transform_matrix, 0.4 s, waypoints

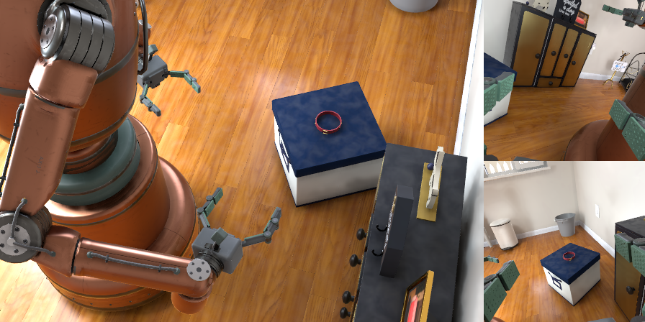R 287 -421 616, 81 57 -13, 58 -81 9, 138. L 325 119 388, 20 -98 -7, -98 -21 7, 138. Camera -20 -1121 1877, 22 53 -82, 88 -47 -6
right matrix: 0.054 0.583 0.810 0.287 0.152 -0.807 0.571 -0.421 0.987 0.092 -0.132 0.616; gripper: 0.138
left matrix: 0.087 -0.976 0.200 0.325 -0.053 -0.205 -0.977 0.119 0.995 0.074 -0.070 0.388; gripper: 0.138

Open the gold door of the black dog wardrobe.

right matrix: 0.049 0.584 0.811 0.287 0.148 -0.807 0.572 -0.420 0.988 0.092 -0.126 0.616
left matrix: 0.095 -0.975 0.200 0.324 -0.051 -0.206 -0.977 0.119 0.994 0.082 -0.070 0.286
